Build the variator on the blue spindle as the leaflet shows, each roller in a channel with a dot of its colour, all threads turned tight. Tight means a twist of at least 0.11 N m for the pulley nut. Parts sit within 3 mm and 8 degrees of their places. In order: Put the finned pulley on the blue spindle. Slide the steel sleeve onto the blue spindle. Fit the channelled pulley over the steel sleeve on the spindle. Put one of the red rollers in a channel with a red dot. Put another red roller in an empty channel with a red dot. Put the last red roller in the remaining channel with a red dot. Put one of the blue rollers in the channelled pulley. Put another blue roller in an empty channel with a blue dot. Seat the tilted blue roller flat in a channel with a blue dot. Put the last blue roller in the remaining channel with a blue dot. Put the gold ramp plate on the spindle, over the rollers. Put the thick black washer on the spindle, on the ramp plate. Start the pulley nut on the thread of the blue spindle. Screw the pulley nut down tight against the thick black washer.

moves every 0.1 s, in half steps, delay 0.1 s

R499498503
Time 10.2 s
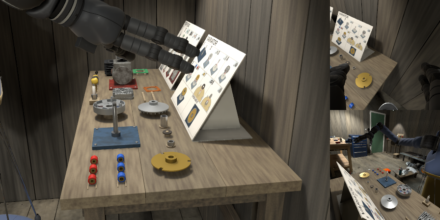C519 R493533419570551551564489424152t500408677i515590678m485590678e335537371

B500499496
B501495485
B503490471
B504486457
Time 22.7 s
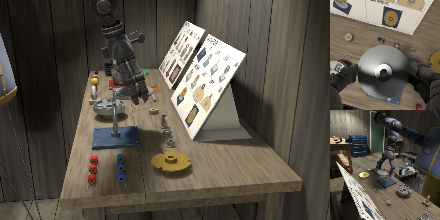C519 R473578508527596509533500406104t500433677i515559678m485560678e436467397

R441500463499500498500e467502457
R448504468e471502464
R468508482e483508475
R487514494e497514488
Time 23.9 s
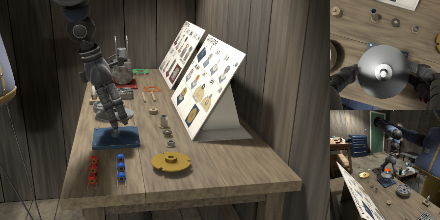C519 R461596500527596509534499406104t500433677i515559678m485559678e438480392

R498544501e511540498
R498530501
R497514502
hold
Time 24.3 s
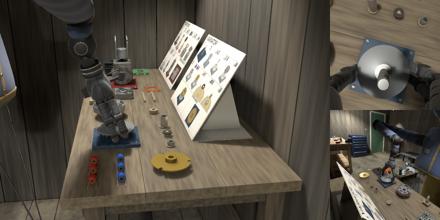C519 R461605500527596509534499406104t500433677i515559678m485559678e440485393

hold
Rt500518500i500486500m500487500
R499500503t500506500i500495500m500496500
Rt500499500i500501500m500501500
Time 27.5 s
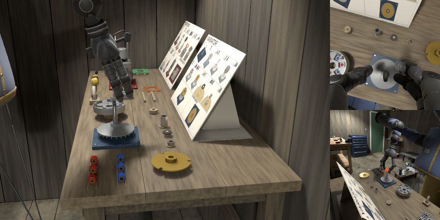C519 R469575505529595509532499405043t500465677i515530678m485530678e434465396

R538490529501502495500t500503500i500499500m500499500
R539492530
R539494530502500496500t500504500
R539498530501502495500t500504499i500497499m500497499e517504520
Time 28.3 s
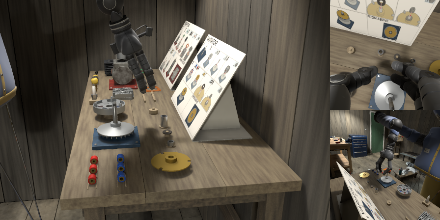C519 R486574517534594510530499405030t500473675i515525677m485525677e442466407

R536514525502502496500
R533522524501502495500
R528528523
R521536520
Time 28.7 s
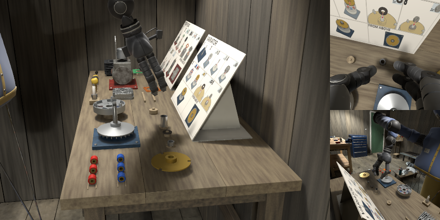C519 R494578522536593511529500404036t500470677i515528678m485528678e447470412

R518540515501500497500
R513542511
R507544508e513530506
R501544506
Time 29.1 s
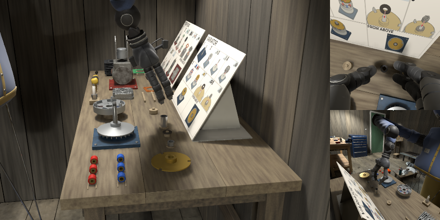C519 R498587524537592511529500404036t500470677i515528678m485528678e451476415

R499542503
R498526501
R498508501
hold
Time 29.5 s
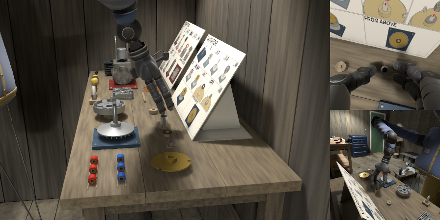C519 R498595525537592511529500404036t500470677i515528678m485528678e452480415

hold
R498522504
R498546504501500497500
R498556504
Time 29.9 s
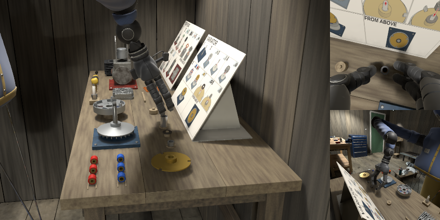C519 R498598525537592511529500404036t500470677i515528678m485528678e453483416

R499544503t500504500i500496500m500497500
R499524503t500505500m500496500
R497508502t500505500i500495500
Rt500505500i500496500m500496500
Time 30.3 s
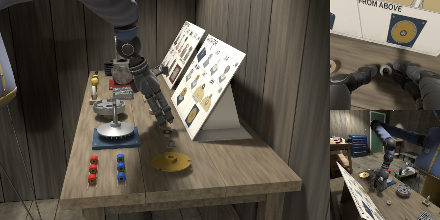C519 R498606525538592511529500404029t500474677i515525678m485526678e455488416

Rt500505500i500496500m500496500
Rt500505500i500496500
Rt500505500i500496500m500496500
Rt500505500i500496500m500496500
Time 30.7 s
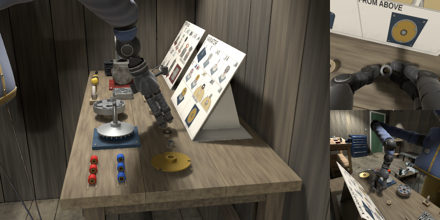C519 R498606525538592511529500404019t500479677i515521678m485522678e455488416

Rt500501500i500495500
Rt500499500i500501500m500496501
Rt500503499i500498499m500499500
R499494503t500508497i500496498m500498499
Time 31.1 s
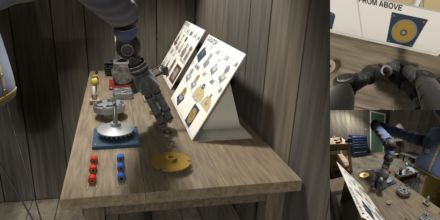C519 R498606525538592511529500404016t500480677i515519678m485518678e455488416

R499476503t500511496i500493498m500497498
R498454501t500508497i500494498e490470494
R498426501t500506498e484452496
R497406502t500506498i500493498m500497499e478444490
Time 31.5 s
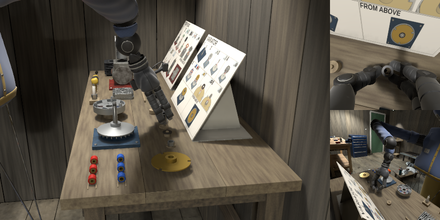C519 R498600525538592511529500404013t500483676i515519678m485518677e453481415

R493396500t500507498i500492498m500496499e472440484
R483396491500502500500t500508497i500491497m500495498e467438480
R462408476500504500500
R440428459498506501500
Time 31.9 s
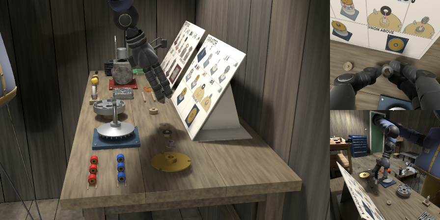C519 R496579523539592511528500404012t500483676i515519678m485517677e446468411

R425456445498506501500
R416480438499508503500
R414494437501508502500e454492439
R416498441500506500500e453488444
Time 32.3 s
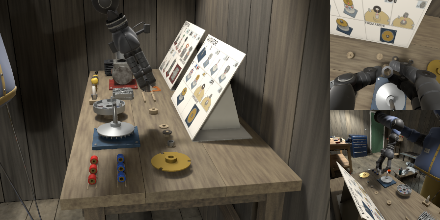C519 R480571511539592509523500403012t500483676i515519678m485517677e436463400

R434508456498506501500e462480464
R455514471e471472482
R478512487e483480494
hold
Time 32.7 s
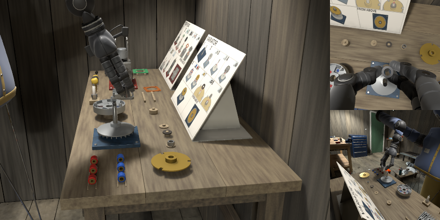C519 R469573503539592508520500402012t500483676i515519678m485517677e430458396

hold
R498496501
hold
hold
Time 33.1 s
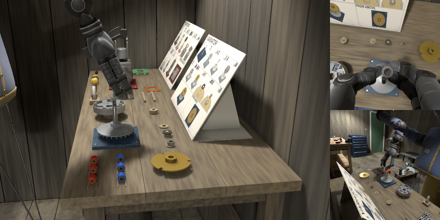C519 R468574502539592508520500402012t500483676i515519678m485517677e430458396

R476498503496500512500
R457498502491500524500
R460504503493500523500
R476510503497500514500
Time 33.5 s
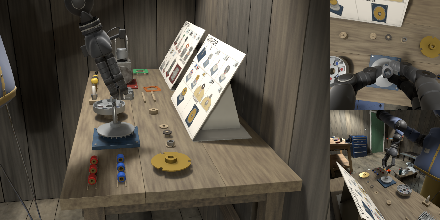C519 R463574502529596504520498402012t500483676i515519678m485517677e431456398

R488514500
R494516501499500503500
R498530504e515520502
R498546504e521530508
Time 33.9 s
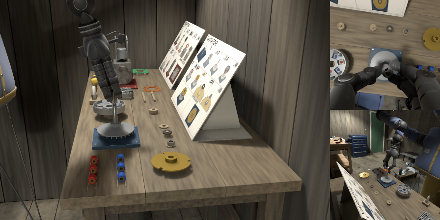C519 R461577502525597504520499402012t500483676i515519678m485517677e433458399

R499558503e524538504
R498558501e523546500
R498546501
R497532502
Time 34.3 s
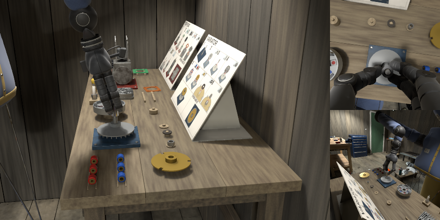C519 R461589502525597503520498402012t500483676i515519678m485517677e438466401

R497514502
R497502502
hold
hold
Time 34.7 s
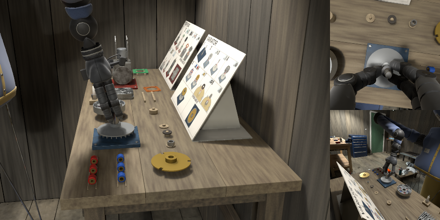C519 R461593502525597504520498402012t500483676i515519678m485517677e439468401

Rt500504499i500495499m500498500
Rt500499500i500499500m500499500
Rt500498500i500502500m500502500
Rt500497500i500503500m500503500
Rt500497500i500504500m500504500
Rt500492500i500507499m500508500
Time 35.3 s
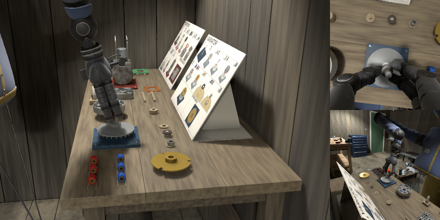C519 R461593502525597504520498402017t500481676i515522679m485519677e439468401

Ri500505500
Rt500494500i500503500m500504501
Rm500502501
hold
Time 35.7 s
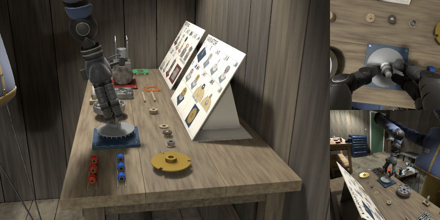C519 R461593502525597504520498402031t500473677i515527678m485526678e439468401

hold
hold
R499480503
R499460503
R497440502
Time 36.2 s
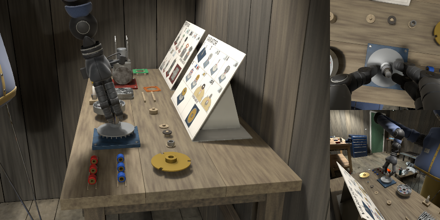C519 R461589502525597504520499402032t500472677i515527678m485526678e438465400

R497432502e468458489
R498436501
R499450503
R499472503
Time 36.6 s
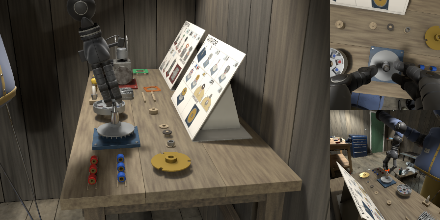C519 R461577502525597504520499402032t500472677i515527678m485526678e432457399

R499490503
hold
hold
Rt500499500m500501500
Rt500491504i500509503m500509503
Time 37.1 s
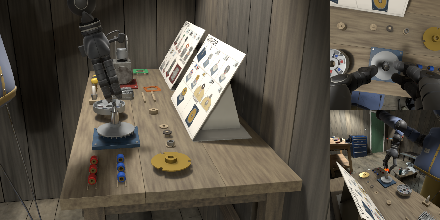C519 R461576502525597504520499402032t500472677i515527678m485526678e432457399

Rt500473506i500525504m500529505
Rt500450503i500547503m500550503
Rt500447497i500549499m500551498
Rt500462494i500535496m500533495
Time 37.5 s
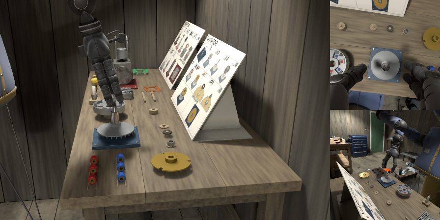C519 R461576502525597504520499402122t500426682i515569683m485572683e432457399

Ri500521495m500519495
hold
Rt500498499
R498496504t500503499i500497499m500496499
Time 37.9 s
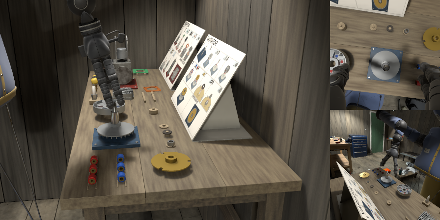C519 R461576502525597504520499402152t500408677i515589678m485590678e432457399

R494492517t500512500i500489500m500488500
R490488534501498497500i500489500m500489500
R485490560501496495500t500511500i500489500m500489500
R478494581502494492500t500508499i500497499m500496499e534484568
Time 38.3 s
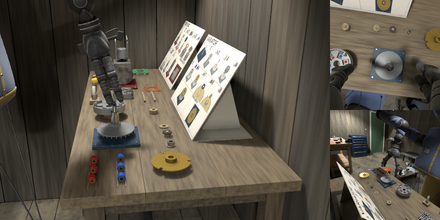C519 R459574508527596505521499402134t500421677i515577679m485577678e435455405

R473498595502494492500i500497499m500496499e541482585
R472498598505492492500t500495500i500499500m500499500e536484588
R472498598505492492500t500499501i500494501m500495501
R473500595504494491500t500499500i500499500m500499500
